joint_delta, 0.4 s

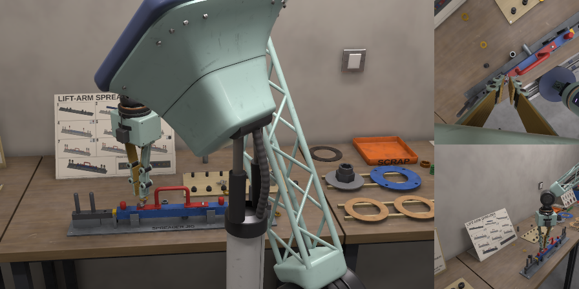R joints -4 26 107 0 46 75, 730 48 120, 0 0 -100, -95 -33 0, 13. Torso joints 17. Base. Camera -490 549 869, 77 -48 -42, -53 -85 0

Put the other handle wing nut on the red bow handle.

R523478465507559427539 B500500500
